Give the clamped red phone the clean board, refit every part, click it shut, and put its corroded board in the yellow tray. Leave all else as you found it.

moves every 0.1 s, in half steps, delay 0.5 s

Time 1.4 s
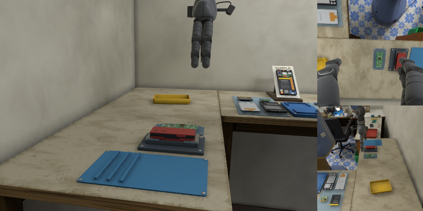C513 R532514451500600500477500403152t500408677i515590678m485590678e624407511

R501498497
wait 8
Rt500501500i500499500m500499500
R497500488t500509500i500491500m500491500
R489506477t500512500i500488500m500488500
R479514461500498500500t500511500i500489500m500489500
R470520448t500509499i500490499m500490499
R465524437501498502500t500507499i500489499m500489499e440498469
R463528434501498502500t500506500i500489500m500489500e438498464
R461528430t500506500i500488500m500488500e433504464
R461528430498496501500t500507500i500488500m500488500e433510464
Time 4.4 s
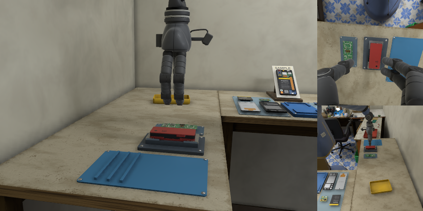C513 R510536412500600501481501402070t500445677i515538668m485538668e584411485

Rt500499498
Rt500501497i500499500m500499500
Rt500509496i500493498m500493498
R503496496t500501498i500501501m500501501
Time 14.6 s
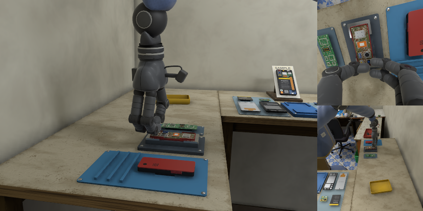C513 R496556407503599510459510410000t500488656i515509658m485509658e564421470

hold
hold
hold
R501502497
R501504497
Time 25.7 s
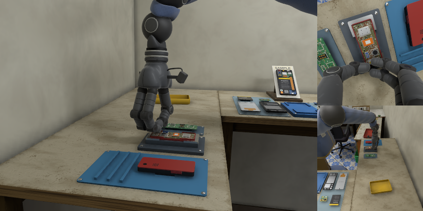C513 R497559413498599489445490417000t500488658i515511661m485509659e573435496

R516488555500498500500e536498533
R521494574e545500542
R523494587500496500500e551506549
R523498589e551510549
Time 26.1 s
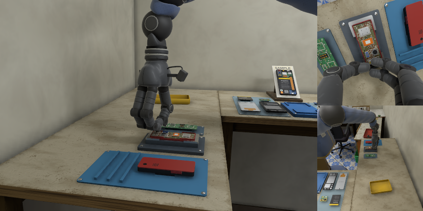C513 R497557414498599489445490417000t500488658i515511661m485509659e573434496

R518506573502496499500
R515512557
R508516534
R505518515e503528519
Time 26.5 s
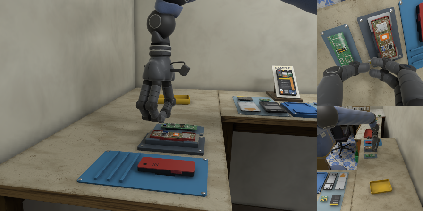C513 R500555427498599489446490416000t500488658i515511661m485509659e581434503

R502514504e495536518
R502508499e496530515
Re497518508
hold
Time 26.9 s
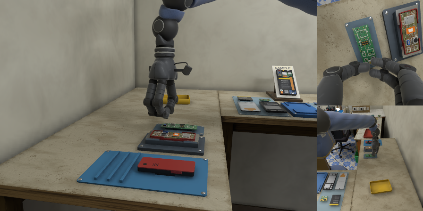C513 R503558443499599489448490415000t500488658i515511661m485508659e590436512

hold
hold
hold
hold
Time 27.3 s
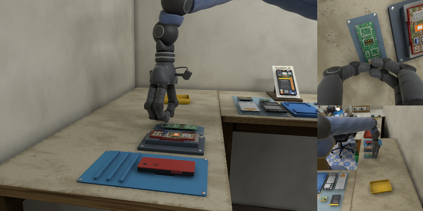C513 R503561444499599489448490415000t500488658i515511661m485508659e590441516

hold
R502500499
R502502499501502502500
R501504497
hold
R501500497
R502500499
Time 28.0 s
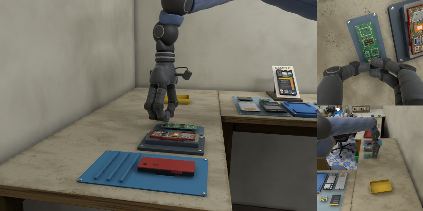C513 R504561444499599489448490415000t500488658i515511661m485508659e590442516

R502500499
hold
hold
hold
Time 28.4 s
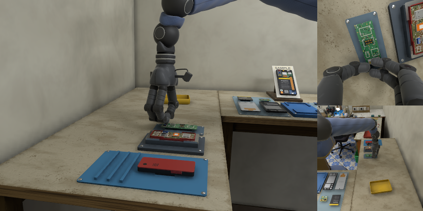C513 R503562444498599490448490415000t500488658i515511661m485508659e590443516

hold
hold
hold
hold
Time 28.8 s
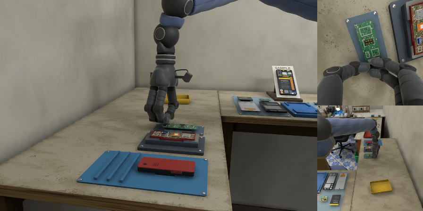C513 R504562444498599490448490415000t500488658i515511661m485508659e590443516

hold
hold
Rt500501500i500498499
Rt500500499i500499500
Rt500498500i500502500m500502500
Rt500497500i500503500m500503500
Rm500504500
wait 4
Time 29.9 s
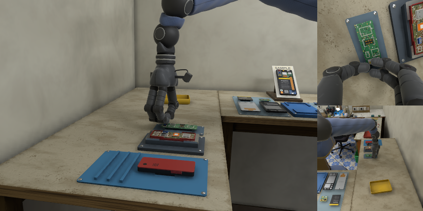C513 R504562444498599490448490415000t500487658i515511661m485509659e590443516

R501492497
R503486496
R502476490500492500500
R503466479500484500500
R503468456501476502500m500501501e488478479
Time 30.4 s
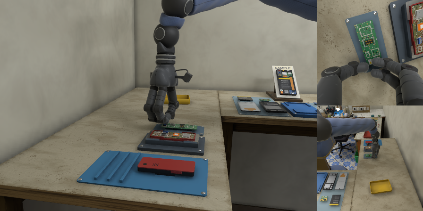C513 R504562444498599490448490415005t500485659i515513661m485512659e590443516

R504478436502468504500e477478471
R503488425502464504500e471482468
R505496424500464504500e468488467
R505498428500464504500
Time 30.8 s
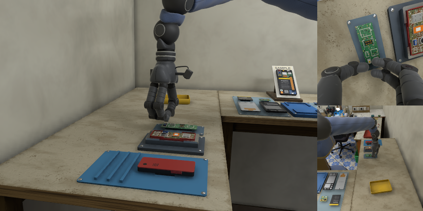C513 R504559443498599489451490413005t500485659i515513661m485513659e590442516

R503498434500464504500
R503500443500464504500
R505500451500466504500
R504500462500472504500
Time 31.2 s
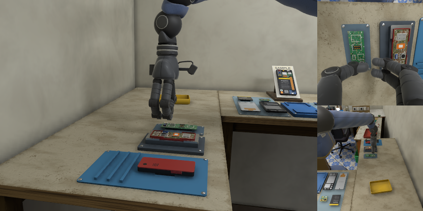C513 R505555428498599490477490403006t500485659i515513661m485513660e584435508

R502502472501480502500e487496486
R502504486500490500500e492500493
R501504493e498502501
Re500506504
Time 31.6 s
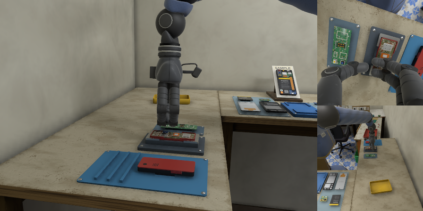C513 R505556417498599490500490401006t500485659i515513661m485513660e579434502

hold
hold
hold
hold
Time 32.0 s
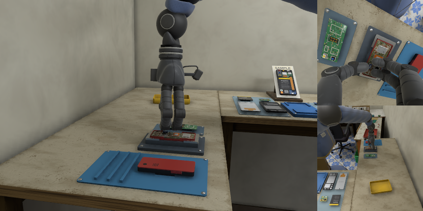C513 R506557412498599490513490401006t500485659i515513661m485513660e577433499

hold
R502500499
R502504499
R501504497
R501504497
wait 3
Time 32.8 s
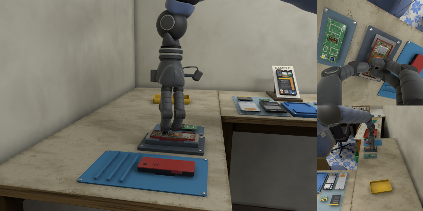C513 R506557412498599489513490401006t500485659i515513661m485513660e577433499

hold
hold
hold
Rt500502500i500498500m500498500
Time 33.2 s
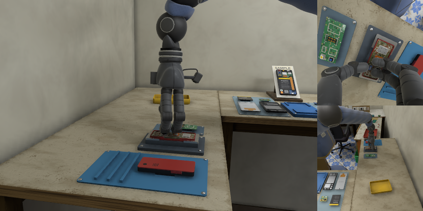C513 R506559412498599489513490401006t500485659i515513661m485513660e576434499

Rt500505500i500494500m500495500
hold
Rt500504500i500495499m500495500
Rt500500499i500499499m500499499
Rt500502498i500499499m500498498
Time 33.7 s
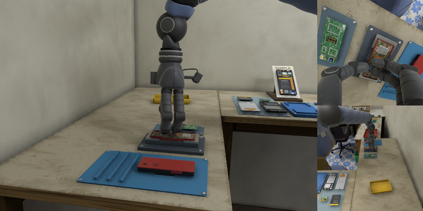C513 R506559412498599489513490401005t500485659i515513661m485513660e576434499

Ri500500499
Rt500503498i500499499m500497498
Rt500503499
hold
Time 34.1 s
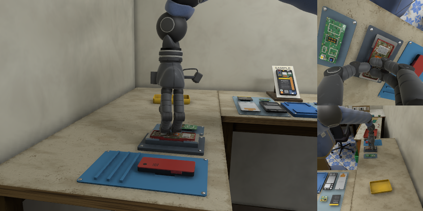C513 R506558412498599489513490401000t500489659i515508660m485510661e576434499

R501494497
R501490497
R504484509
R507482523
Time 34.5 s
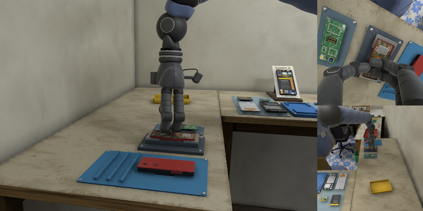C513 R506559412498599489513490401000t500489658i515507659m485510660e576434499

R514486547
R519492571500502500500e550504547
R522496585e557508552
R523498591e560510555
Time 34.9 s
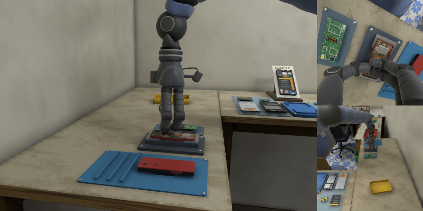C513 R506558412498599489513490401000t500489659i515507659m485510660e576433499

R520504582
R517510563502502499500
R511516541
R505518520
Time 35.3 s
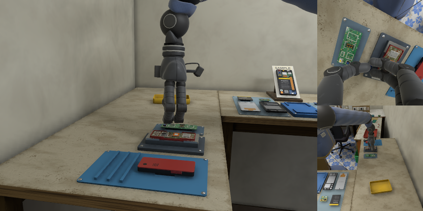C513 R509556425498599489512489401000t500489659i515507659m485510660e584433506

R503516505
R502510499
hold
hold
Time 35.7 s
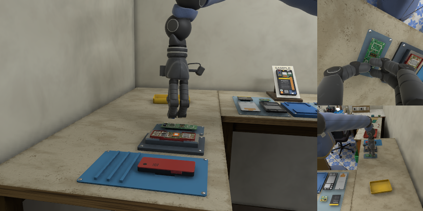C513 R512558442498599489511489401000t500489659i515507659m485510660e596437517

hold
hold
hold
hold
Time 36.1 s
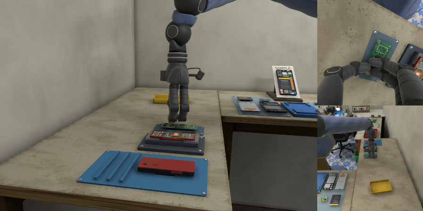C513 R512561443498599489511490401000t500489659i515507659m485510660e595438518

hold
R501500497501498502500
R501502497500496500500
R501502497500496500500
R501502497
R501502497
R501502497
hold
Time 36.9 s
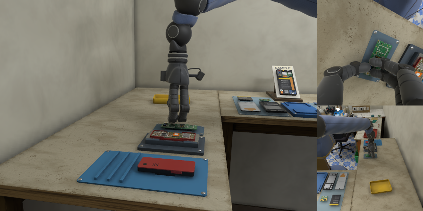C513 R512561443497599490512490401000t500489659i515507659m485510660e595438518

hold
hold
hold
hold
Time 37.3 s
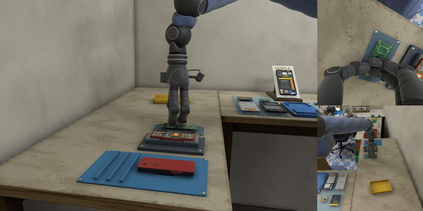C513 R512562443498599489514490401000t500489659i515507659m485510660e595439518

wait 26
Rt500501499m500498499
Rt500499500m500501500
Rt500498500i500502500m500502500
Rt500497500i500504500m500504500
Rt500497500i500505501m500502500
Ri500505501
hold
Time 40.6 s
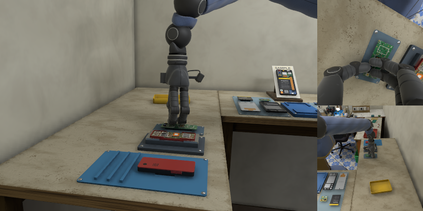C513 R512562443498599489514490401000t500489659i515507659m485510660e595439518

hold
hold
R501492497t500494500i500506500m500506500e503496501
R503486496t500492500i500508500m500508500e504494500
